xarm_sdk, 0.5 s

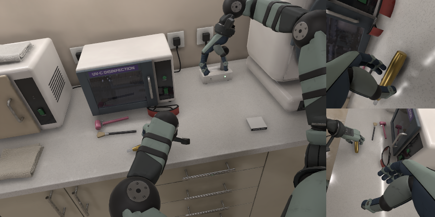R 452 -394 237, -42 29 -86, 90 23 -37, 58, tips 13 4 105, 18 74 105, 3 75 105, -10 75 102. L 580 -154 22, 29 18 -94, -77 63 -11, 36, tips 13 -15 105, 20 -63 105, 6 -64 106, -9 -34 55. Camera 150 226 642, 52 -57 -63, -79 -60 -10
right.set_servo_cartesian([452.2, -393.5, 237.0, -156.9, -20.7, 95.5])
right.set_gripper_position(610)
right.move_thumb(12.6, 4.1, 104.8)
right.move_index(17.7, 74.4, 105.4)
right.move_middle(3.4, 74.5, 105.1)
right.move_ring(-10.4, 75.4, 102.2)
left.set_servo_cartesian([580.3, -154.5, 22.3, -173.1, 18.8, -127.2])
left.set_gripper_position(380)
left.move_thumb(12.6, -15.0, 105.1)
left.move_index(19.9, -63.5, 105.4)
left.move_middle(5.6, -63.9, 105.6)
left.move_ring(-8.7, -33.6, 55.3)

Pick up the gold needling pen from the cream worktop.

right.set_servo_cartesian([451.8, -392.8, 237.3, -156.9, -20.7, 95.5])
right.set_gripper_position(606)
right.move_thumb(13.1, 4.3, 104.3)
right.move_index(17.6, 74.7, 105.4)
right.move_middle(3.4, 74.3, 104.8)
right.move_ring(-10.5, 75.6, 102.2)
left.set_servo_cartesian([576.5, -157.7, 10.6, -173.2, 22.8, -126.9])
left.set_gripper_position(386)
left.move_thumb(12.7, -15.3, 105.1)
left.move_index(19.9, -63.7, 105.4)
left.move_middle(5.6, -63.5, 105.5)
left.move_ring(-8.7, -33.6, 55.4)
